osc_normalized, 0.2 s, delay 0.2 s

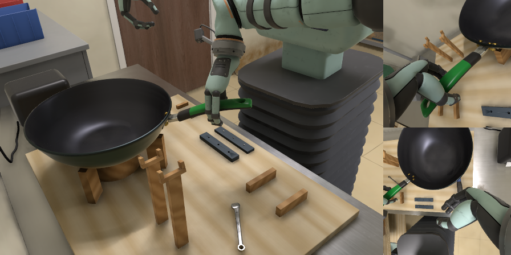R 367 -212 1169, -42 78 -46, 44 -27 -86, 19, tips 13 24 104, 18 55 105, 4 55 105. L 412 56 1029, -10 -1 -99, -89 -45 9, 37, tips 13 -15 104, 17 -64 105, 3 -66 105. Base. Camera 831 484 1397, -52 -65 -56, -75 66 -7

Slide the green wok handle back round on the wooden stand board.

[0.000, 0.000, 0.000, 0.000, 0.000, 0.000, 0.53, 0.000, 0.000, 0.000, 0.000, 0.000, 0.000, 0.000, 0.000, 0.000, 0.000, 0.000, 0.000, 0.000, 0.000, 0.000, 0.49, 0.000, 0.025, 0.000, 0.000, 0.002, 0.000, 0.000, -0.019, 0.001, 0.000, 0.000, 0.000]
